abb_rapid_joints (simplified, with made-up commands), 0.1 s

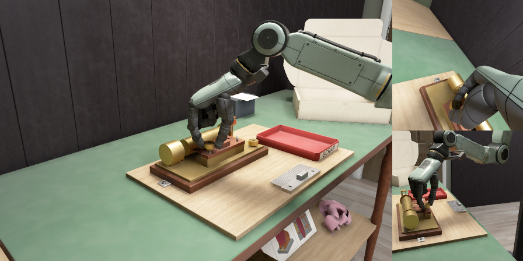R joints -40 10 100 6 -73 -10, 480 390 99, 0 0 -100, 64 77 0, 9, tips 19 37 149, 21 76 149, 8 53 77, -13 50 69. Torso joints 751. Camera -153 732 386, 85 -41 -34, -44 -90 0
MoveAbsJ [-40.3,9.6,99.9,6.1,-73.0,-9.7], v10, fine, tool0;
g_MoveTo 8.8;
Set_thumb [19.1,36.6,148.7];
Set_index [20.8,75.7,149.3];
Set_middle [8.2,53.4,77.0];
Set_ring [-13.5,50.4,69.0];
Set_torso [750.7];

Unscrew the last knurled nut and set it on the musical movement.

MoveAbsJ [-40.4,9.6,100.0,6.0,-73.1,-9.6], v10, fine, tool0;
g_MoveTo 0.0;
Set_thumb [20.1,45.7,146.6];
Set_index [21.8,67.3,146.9];
Set_middle [8.2,53.5,76.6];
Set_ring [-13.5,51.4,67.0];
